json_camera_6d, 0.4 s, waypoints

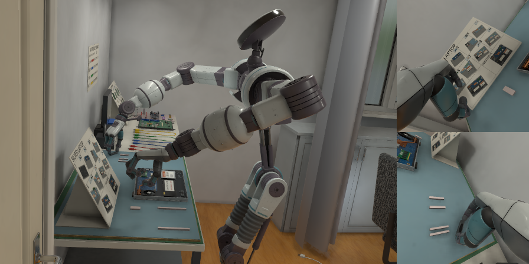R -477 101 2244, -11 96 25, -50 17 -85, 25, tips 22 27 153, 22 89 155, 9 54 93. L -230 188 1499, -44 90 2, 89 44 -13, 16, tips 24 -32 133, 26 -84 135, 9 -54 93. Base. Camera 751, 11 -96 -25
{"right": {"position": [-0.477, 0.101, 2.244], "rotation": [0.856, 0.223, -0.466, -0.504, 0.166, -0.848], "gripper": 0.025, "thumb": [0.022, 0.027, 0.153], "index": [0.022, 0.089, 0.155], "middle": [0.009, 0.054, 0.093]}, "left": {"position": [-0.230, 0.188, 1.499], "rotation": [0.126, 0.041, 0.991, 0.888, 0.440, -0.131], "gripper": 0.016, "thumb": [0.024, -0.032, 0.133], "index": [0.026, -0.084, 0.135], "middle": [0.009, -0.054, 0.093]}, "base": [0.000, 0.000, 0.000]}

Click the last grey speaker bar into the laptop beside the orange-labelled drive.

{"right": {"position": [-0.476, 0.104, 2.245], "rotation": [0.857, 0.224, -0.465, -0.504, 0.166, -0.848], "gripper": 0.022, "thumb": [0.021, 0.030, 0.153], "index": [0.022, 0.089, 0.154], "middle": [0.009, 0.054, 0.092]}, "left": {"position": [-0.230, 0.189, 1.499], "rotation": [0.126, 0.040, 0.991, 0.888, 0.440, -0.131], "gripper": 0.017, "thumb": [0.024, -0.032, 0.133], "index": [0.026, -0.084, 0.135], "middle": [0.009, -0.054, 0.093]}, "base": [0.000, 0.000, 0.000]}
